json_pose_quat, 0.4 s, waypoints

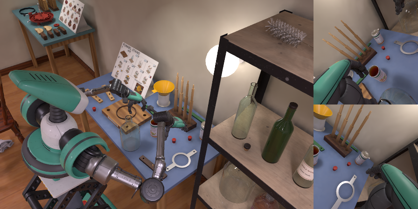R 515 -268 999, 0 0 -100, 100 0 0, 96, tips 15 -12 123, 21 106 124, 4 106 125, -13 107 122, -28 104 102. L 491 5 990, 0 0 -100, -94 34 0, 59, tips 15 -10 124, 24 -84 126, 6 -84 125, -10 -40 66, -21 -39 60. Base. Camera -211 -915 2045, 51 55 -66, 73 -68 1
{"right": {"position": [0.515, -0.268, 0.999], "rotation": [0.000, -0.707, -0.707, 0.000], "gripper": 0.096, "thumb": [0.015, -0.012, 0.123], "index": [0.021, 0.106, 0.124], "middle": [0.004, 0.106, 0.125], "ring": [-0.013, 0.107, 0.122], "little": [-0.028, 0.104, 0.102]}, "left": {"position": [0.491, 0.005, 0.990], "rotation": [0.001, -0.576, 0.818, 0.001], "gripper": 0.059, "thumb": [0.015, -0.010, 0.124], "index": [0.024, -0.084, 0.126], "middle": [0.006, -0.084, 0.125], "ring": [-0.010, -0.040, 0.066], "little": [-0.021, -0.039, 0.060]}, "base": [0.000, 0.000, 0.000]}

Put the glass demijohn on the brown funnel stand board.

{"right": {"position": [0.514, -0.268, 0.999]}, "left": {"position": [0.462, 0.010, 0.998], "gripper": 0.060, "thumb": [0.015, -0.009, 0.124], "index": [0.024, -0.085, 0.126], "middle": [0.006, -0.085, 0.125]}}
